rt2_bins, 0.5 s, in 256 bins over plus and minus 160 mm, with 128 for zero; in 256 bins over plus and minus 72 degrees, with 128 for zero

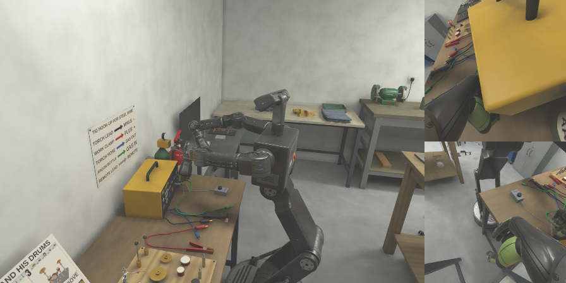R 525 -244 118, -5 -42 -91, -72 64 -26, 32, tips 15 23 124, 21 70 125, 4 70 126, -13 71 122, -27 72 109. L 574 49 47, 29 -6 -96, 38 -91 17, 0, tips 14 -36 104, 18 -58 110, 7 -46 62, -10 -44 56, -23 -42 51. Base. Camera -261 1365 947, 39 -84 -38, -90 -43 1

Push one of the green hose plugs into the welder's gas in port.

0 128 128 128 128 128 128 171 128 128 128 128 128 128 128 128 128 128 128 128 128 128 128 127 132 127 128 128 128 255 128 128 128 128 128 128 128 128 128 128 128 128 128 128 128 128 128 128
